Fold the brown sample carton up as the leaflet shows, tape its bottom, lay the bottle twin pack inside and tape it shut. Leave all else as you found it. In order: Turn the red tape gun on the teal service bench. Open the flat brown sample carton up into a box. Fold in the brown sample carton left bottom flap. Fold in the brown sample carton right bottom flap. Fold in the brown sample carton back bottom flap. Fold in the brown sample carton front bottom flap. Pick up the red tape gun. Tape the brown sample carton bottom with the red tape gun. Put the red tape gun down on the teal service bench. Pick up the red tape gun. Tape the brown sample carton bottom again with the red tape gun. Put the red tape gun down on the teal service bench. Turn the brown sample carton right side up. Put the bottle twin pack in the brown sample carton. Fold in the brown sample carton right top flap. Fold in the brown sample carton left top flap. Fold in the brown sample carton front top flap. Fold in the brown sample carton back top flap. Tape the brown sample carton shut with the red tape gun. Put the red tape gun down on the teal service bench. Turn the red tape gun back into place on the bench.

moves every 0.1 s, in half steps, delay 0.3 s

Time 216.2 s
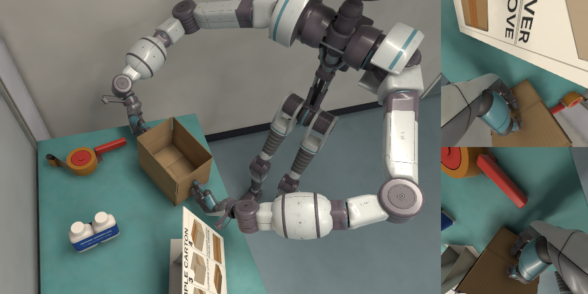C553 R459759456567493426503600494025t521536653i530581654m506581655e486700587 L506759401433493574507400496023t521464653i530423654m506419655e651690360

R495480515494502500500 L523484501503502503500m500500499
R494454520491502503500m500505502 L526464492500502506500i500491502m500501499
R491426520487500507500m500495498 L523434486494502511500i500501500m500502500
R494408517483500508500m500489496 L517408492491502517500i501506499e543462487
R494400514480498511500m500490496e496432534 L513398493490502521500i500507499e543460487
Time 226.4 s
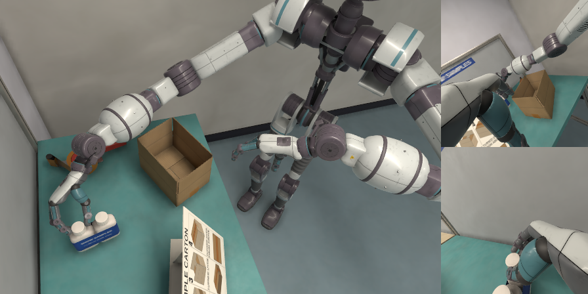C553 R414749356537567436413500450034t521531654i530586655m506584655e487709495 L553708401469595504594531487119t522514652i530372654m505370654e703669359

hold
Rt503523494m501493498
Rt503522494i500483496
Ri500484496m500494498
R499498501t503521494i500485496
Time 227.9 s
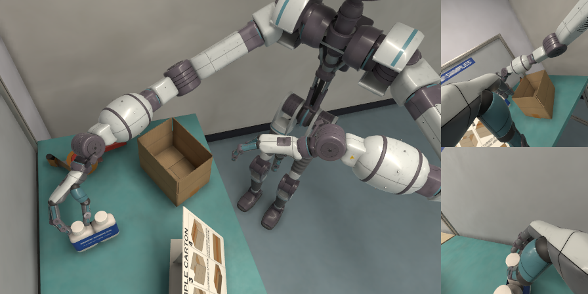C553 R414748356537567436413500450032t521532653i530585655m506583654e487709495 L553708401469595504594531487119t522514652i530372654m505370654e703669359

R511406512506498503500t502514497
R522406520513498507500
R529400528517496512500t502513497i499490497e465456544
R537396533519494515500
R540398536522494515500t502512497i499491497m500498499
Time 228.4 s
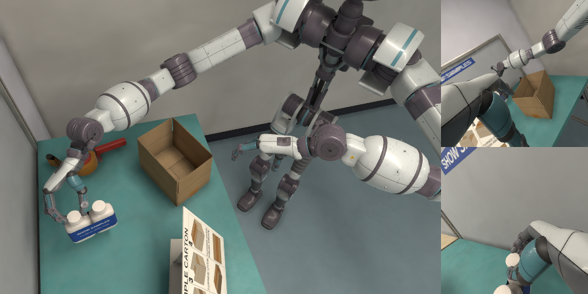C553 R416729358536569438414500450032t521532653i530585655m506583654e483704499 L553708401469595504594531487119t522514652i530372654m505370654e703669359

R543400536524494516500i500491498
R543404536524492516500t503514497i500490498m500497499 L500500500
R548420542522492515500t503517496i500488497
R557436551524494513500m500496499
R566460561524494513500t502518496i500486497m501495499e482468545
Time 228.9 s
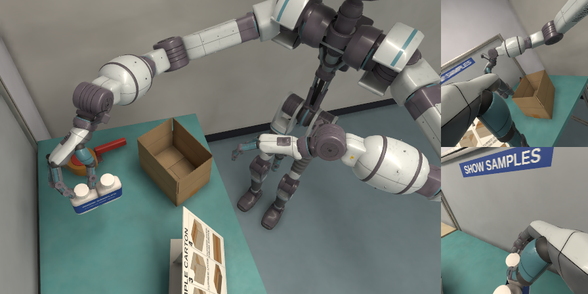C553 R425704367527584452415497447032t521531653i530585654m506583654e475693509 L553708401469595504594531487119t522514652i530372654m505370654e703669359

R573474568521494513500i500487497e484474553
R579490574521494513500e487482556
R580494576522494512500t502517496i499488497m500496499
R580502576524494513500t502515497i499489498m500497499
R580508573525494515500t502514497
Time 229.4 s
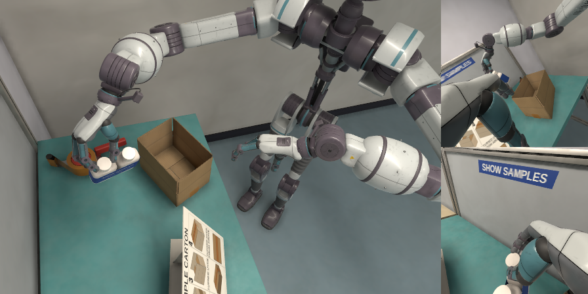C553 R441692382517594469418496443032t521532653i530584655m506583654e470684519 L553708401469595504594531487119t522514652i530372654m505370654e703669359

R582514571528492515500t502513497i500490498
R582522571529492516500t502512497m500498499
R580526570531492518500t502511498i499491498e495484518
R580530570532494519500i499492498e496484510
R580530570532494519500t502511498m500499500
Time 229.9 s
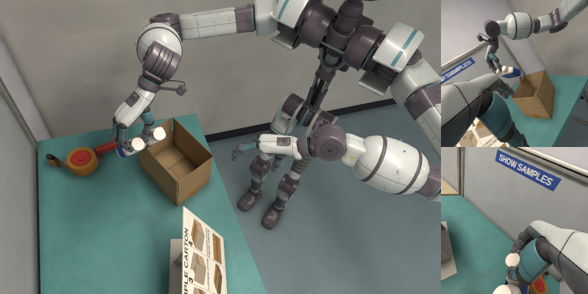C553 R461694402504599489422496438032t521531653i530585655m506583654e469682531 L553708401469595504594531487119t522514652i530372654m505370654e703669359

R576528566531494518500
R548518542521496510500
hold
R501502501
hold
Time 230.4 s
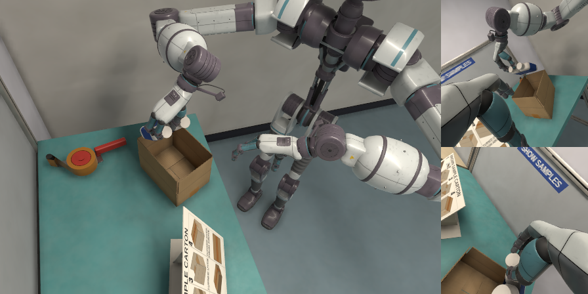C553 R480701421486598513425498434032t522531653i530585655m506582654e468680535 L553708401469595504594531487119t522514652i530372654m505370654e703669359

hold
Rt501510498
hold
hold
hold
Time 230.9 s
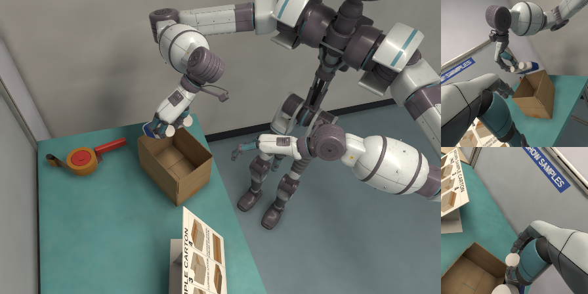C553 R481701422486598515425500434032t522531653i530585655m506582654e468680534 L553708401469595504594531487119t522514652i530372654m505370654e703669359

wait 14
Rt500510498
hold
hold
hold
hold
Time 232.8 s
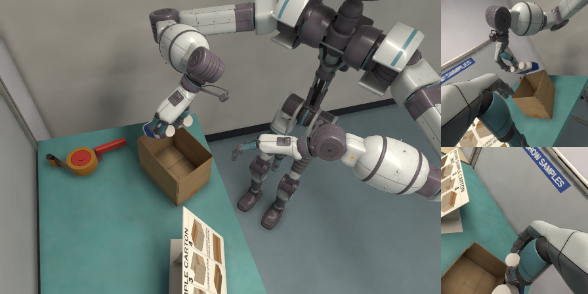C553 R481701422486598515425500433032t522531653i530585655m506582654e468680534 L553708401469595504594531487119t522514652i530372654m505370654e703669359

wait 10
R502546496
R500592492501498501500
R500620494e509542519
R499610496500496500500e508534523
R503604500499496501500e509534527
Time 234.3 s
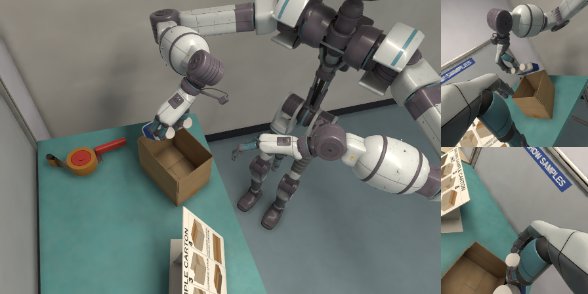C553 R481707421486598515425500433032t521531653i530585655m506583654e468681534 L553708401469595504594531487119t522514652i530372654m505370654e703669359

R508600506497494503500e511534529
R511592509496490504500
R511588512496486504500
R510582510494486503500
R507576510494488503500
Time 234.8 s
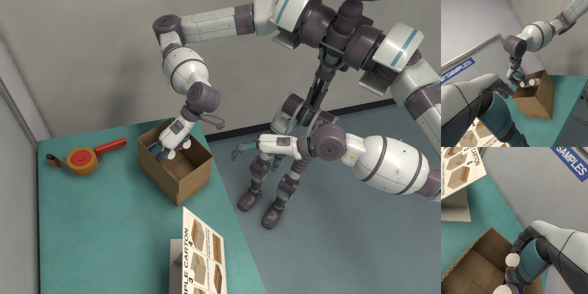C553 R482735421484598514428499430032t521531653i530585655m506583654e471691539 L553708401469595504594531487119t522514652i530372654m505370654e703669359

R504572507496492501500
R503566503499494499500e508516514
R509560495497496494500e506514506
R515554486493498493500
R516556485492500488500
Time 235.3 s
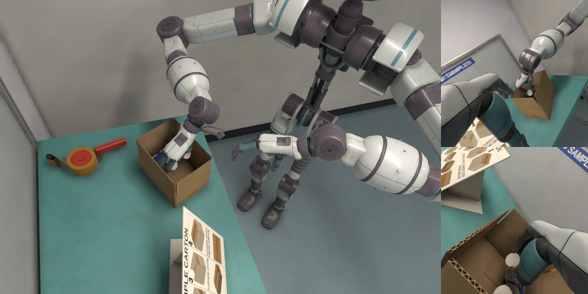C553 R484755423481598509436494424032t521531653i530585655m506583654e474698548 L553708401469595504594531487119t522514652i530372654m505370654e703669359

R515552483492500488500t502511498i500490497
R512548486492500488500t503511498
R509548492492500491500t502508499i500493499
R504530496494500494500t501502500i499499500m500499500
Rt500499500i499503501
